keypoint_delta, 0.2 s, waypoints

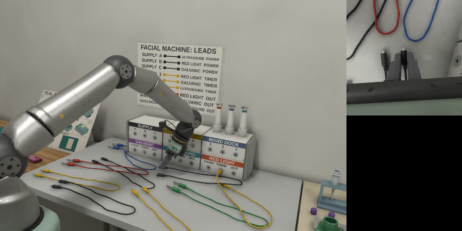R -17 478 1071, -45 89 6, 15 0 99, 10. Base. Camera 509, 1 25 97, 100 -4 0

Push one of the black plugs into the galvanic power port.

R484473498502499535508499513 B500500500
